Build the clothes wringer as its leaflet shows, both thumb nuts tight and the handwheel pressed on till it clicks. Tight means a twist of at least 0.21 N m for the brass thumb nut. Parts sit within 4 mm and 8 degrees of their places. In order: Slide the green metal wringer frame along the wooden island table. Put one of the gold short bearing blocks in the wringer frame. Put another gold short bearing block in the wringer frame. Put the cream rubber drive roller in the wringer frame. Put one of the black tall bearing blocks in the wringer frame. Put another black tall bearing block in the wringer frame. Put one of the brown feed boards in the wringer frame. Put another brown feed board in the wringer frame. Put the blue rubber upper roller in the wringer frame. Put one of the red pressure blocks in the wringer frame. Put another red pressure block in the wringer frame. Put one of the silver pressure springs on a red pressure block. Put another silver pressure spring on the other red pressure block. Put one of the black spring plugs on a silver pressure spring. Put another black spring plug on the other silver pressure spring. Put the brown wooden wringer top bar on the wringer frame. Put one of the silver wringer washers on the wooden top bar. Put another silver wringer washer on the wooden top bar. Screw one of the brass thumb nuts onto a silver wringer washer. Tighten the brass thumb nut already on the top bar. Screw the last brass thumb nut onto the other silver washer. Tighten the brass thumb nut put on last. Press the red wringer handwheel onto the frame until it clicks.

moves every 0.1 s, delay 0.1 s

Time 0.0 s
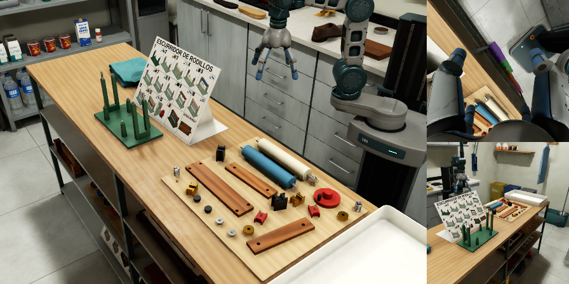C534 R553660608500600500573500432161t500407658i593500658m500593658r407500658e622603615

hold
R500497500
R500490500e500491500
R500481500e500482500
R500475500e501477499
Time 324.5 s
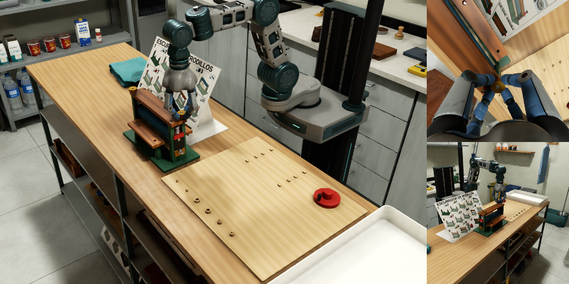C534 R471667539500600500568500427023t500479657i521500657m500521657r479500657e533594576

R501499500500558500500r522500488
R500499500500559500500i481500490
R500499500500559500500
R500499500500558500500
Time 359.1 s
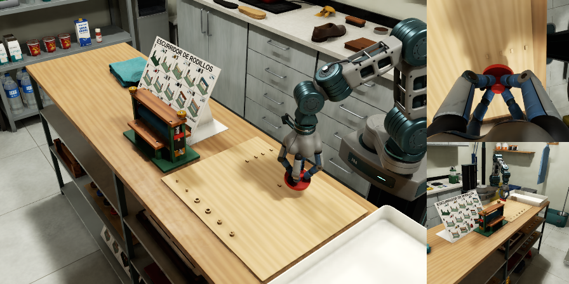C534 R558693494501600510593503464024t500481656i520500656m500523657r477500657e622592496

R435501516527498514500e455521472
R436502516527497515500
R438501516528495516500
R438502516528494516500
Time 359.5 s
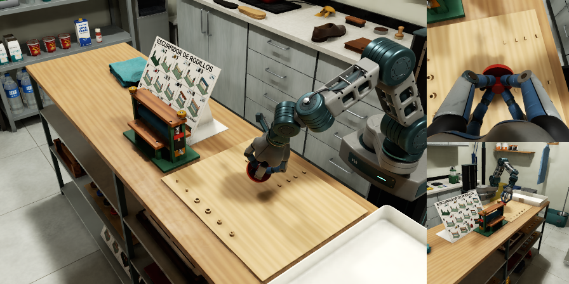C534 R531693502482587545591533474024t500481656i520500656m500523657r477500657e603600485

R439502517527493516500
R441502517527493516500
R442503516526492516500
R442505516526491517500
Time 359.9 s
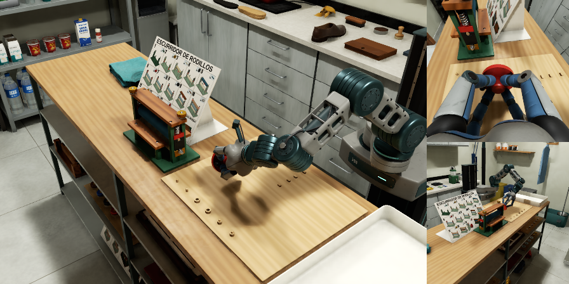C534 R505693509460558571582557499023t500481656i520500656m500523657r477500657e584615474

R446509517525490516500
R453514518522491515500
R468519517515493510500
R482520516508496505500
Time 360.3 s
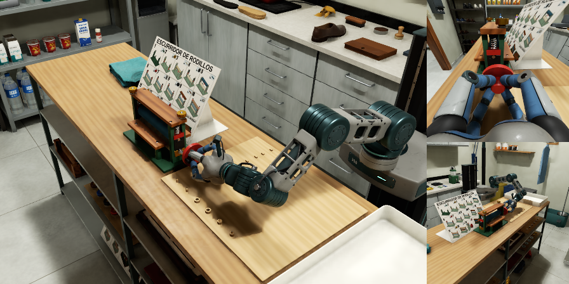C534 R483697517443524579567569528023t500481656i519500656m500523657r477500657e567638470

R490513512
R493506509i469501480m501463476r538501475
R496502505
hold
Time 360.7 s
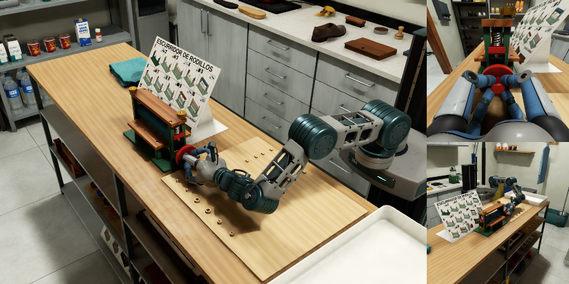C534 R479701521441519578565569532023t500481656i519500656m500523657r477500657e562647473

hold
hold
R500499501
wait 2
R500500500i469501480m501463476r538501475
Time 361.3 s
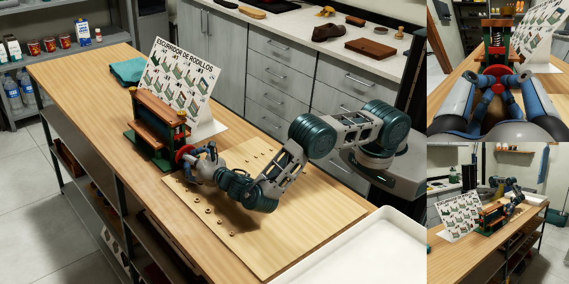C534 R479701521440519578565569532023t500481656i519500656m500523657r477500657e562646473

Ri469501480m501463476r538501475
R499499500499500500500i469501480m501463476r538501475
R498498501498499499500i470501480m501463476r538501475
R498497501497499499500i470501480m501463476r538501475
R498498501497499499500i470501480m501463476r538501475
R497499501i470502481m501463476r538501475
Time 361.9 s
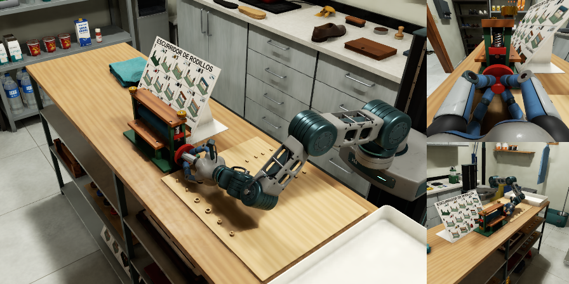C534 R478701522440522577565569531023t500481656i519500656m500523657r477500657e562644474

R497500503500500499500i470502481m501463476r538502475
R497500504i470502481m501463476r538502475
R497499504i470502481m501463476r538502475
R497499504i470502481m501463476r538502475
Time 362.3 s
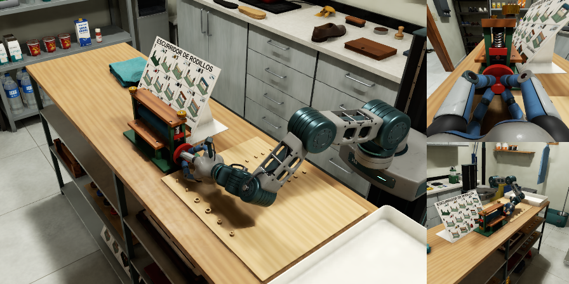C534 R477701523440523577566569531023t500481656i519500656m500523657r477500657e561643475

R497500504i470502481m501463476r538502475
R497500504i470502481m501463476r538502475
R498500503i470502481m501463476r538502475
R498500503i470502481m501463476r538502475
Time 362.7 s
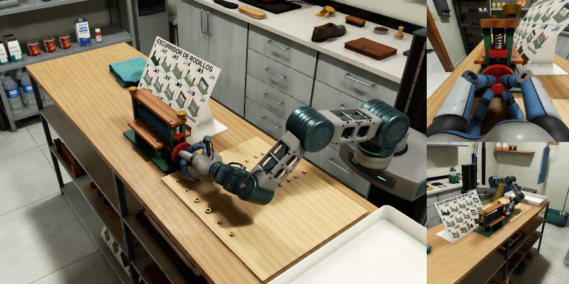C534 R476700524440523577566569531023t500481656i519500656m500523657r477500657e560643476

R498500503i470502481m501463476r538502475
R498500503i470502481m501463476r538502474
R498500504i470502481m501463476r538502474
Ri470502481m501463476r538502474
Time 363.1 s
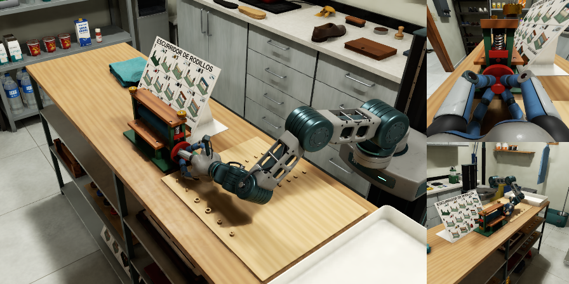C534 R475700525440523577566569531023t500481656i519500656m500523657r477500657e559643477

Ri470502481m501463476r538502474
Ri470502481m501463476r538502474
Ri470502481m501463476r538502474
Ri470502481m501463476r538502474
R500500501i471502481m501463476r538502474
R501500500i471502482m501463476r538502474
R502500499i471502482m501463476r538502475
R502500498i471503482m501463476r538502474
R502500497i471503482m501463476r538502474
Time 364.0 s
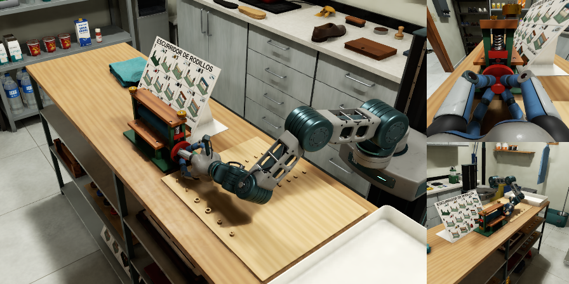C534 R475700525440523577566569530023t500481656i519500656m500523657r477500657e559643477

R502500497i471503482m501463476r538502474
R500500500i471503482m501463475r538502474
Ri471503482m501463475r538503474
Ri471503482m501463476r538503474
Ri471503482m501463476r538503474
Ri471503482m501463476r538503474
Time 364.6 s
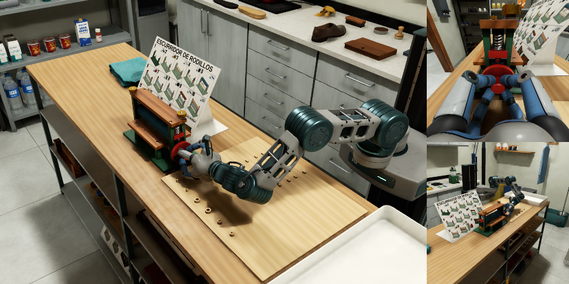C534 R475700525440523577566569531023t500481656i519500656m500523657r477500657e559643477

Ri471503482m501463476r538503474
Rt500513494i483502492m501478489r523502488
Rt500501499i498500499m500498499r502500499
Rt500498500i502500500m500502500r498500500
Rt500496500i504500500m500504500r496500500
R499501501t500490500i509500500m500508499r492500499
Rt500489500i511500500m500509499r492500499
R500500501t500493501i508500501m500504500r495500500
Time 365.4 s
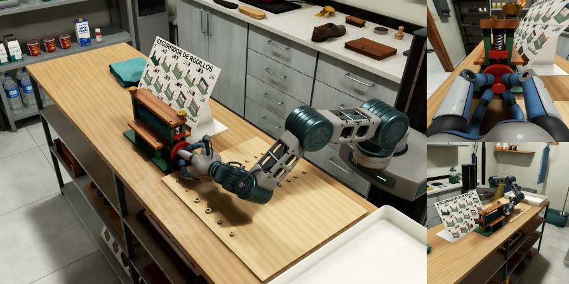C534 R475700525440523577566569531034t500476657i524500657m500528657r472500658e559643477

Rt500497501r499500500
R503499498m500501501
R507498491t500503499i496500499m500495499r506500498
R512495484t500499500i501500500m500499500r500500501
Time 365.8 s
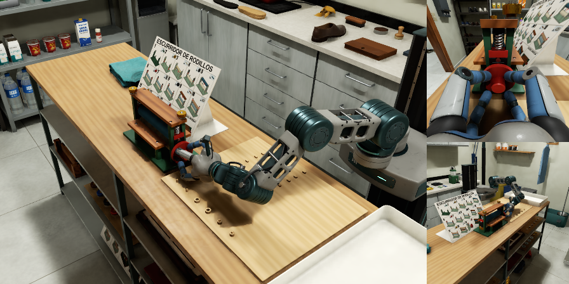C534 R475700525440523577566569531046t500468657i532500657m500533657r468500657e560643477

R514490481t500499500i501500500r499500500
R513483483
R512477485r499500500
R510476487
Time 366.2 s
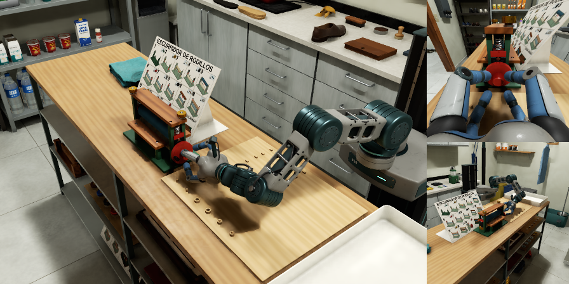C534 R481696518440523576565569531045t500468657i531500657m500532657r469500657e565639472

R507482489
R504489494
R501495497
R501498499
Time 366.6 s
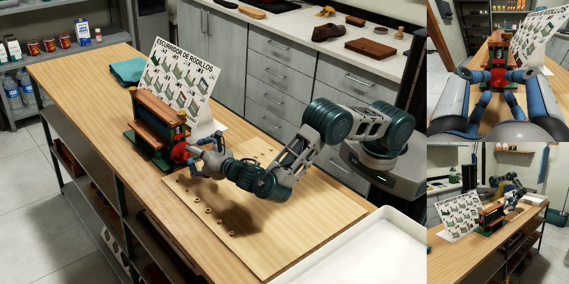C534 R484688513440523576566569531045t500468657i532500657m500532657r468500657e569633470

hold
hold
hold
hold
R506489492497500503500t500495500i506500500m500506500r495500500
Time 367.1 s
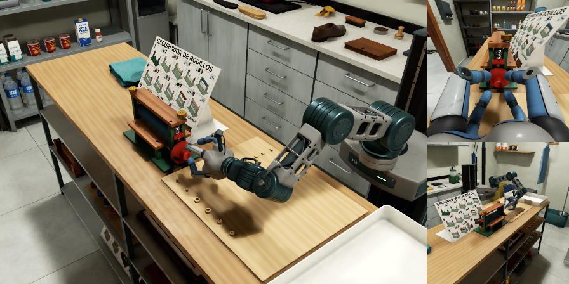C534 R484688513440523577566569531045t500468657i532500657m500532657r468500657e569633470

R513478483494500507500t500483500i517500500m500517500r483500500
R518471477493500509500t500472500i528500500m500528500r472500500
R518471477493500510500t500466500i535500500m500535500r465500500
R514477482495500508500t500464500i538500500m500538500r462500500
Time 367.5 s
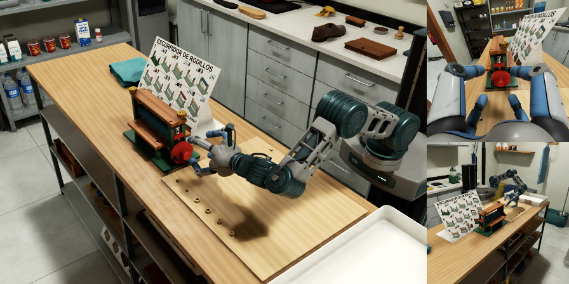C534 R490679506437523574558578525088t500446658i552500658m500552658r448500658e575627468

R509485488497500504500t500467500i531500501m500531501r468500501
R504493495498501502500i521500500m500521500r479500500
R501497499i513500499m500513499r487500499
hold
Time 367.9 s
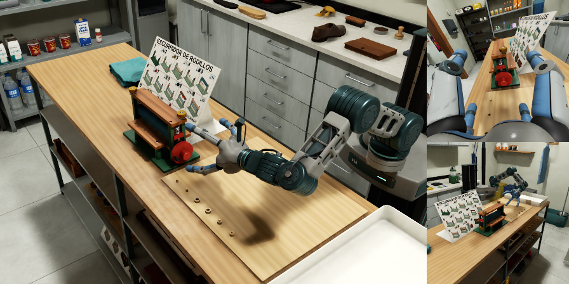C534 R493673501436523574553582521161t500408658i589500658m500589659r411500659e582622466

hold
R500500500
hold
R500500499
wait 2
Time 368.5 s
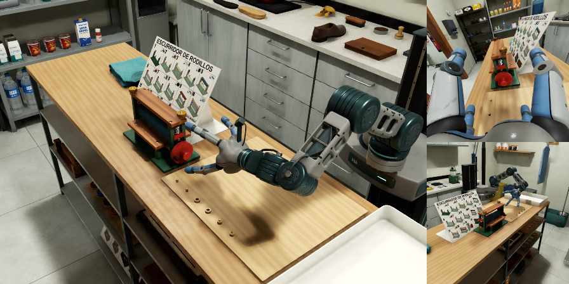C534 R493673501436523574553582521161t500407658i594500658m500594658r406500658e582622466

hold
hold
hold
hold
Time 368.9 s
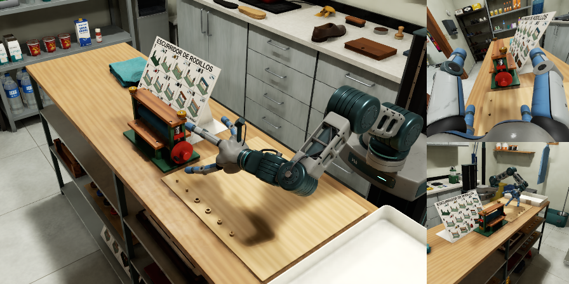C534 R493673501436523574553582521161t500407658i594500658m500594658r406500658e581622466

hold
hold
hold
hold
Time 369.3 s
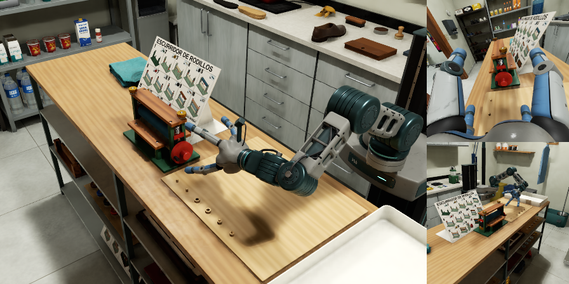C534 R493673501436523574553582521161t500407658i594500658m500594658r406500658e581622466

done
